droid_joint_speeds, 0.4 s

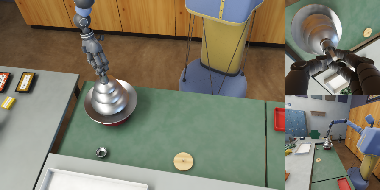R joints 125 45 -124 94 -58 24 64, 885 -292 380, 22 29 -93, 15 94 32, 0, tips 0 -10 175, 15 13 179, -15 -1 173. Torso joints 654. Base. Camera 1595 496 1560, -46 -36 -81, -50 86 -10

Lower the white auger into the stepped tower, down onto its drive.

[-0.02, 0.00, 0.00, 0.00, 0.01, -0.01, 0.00, 1.00, 0.000, 0.000, 0.000, 0.000, 0.000, 0.000, 0.000, 0.000, 0.000, 0.000, 0.000, 0.000, 0.000]
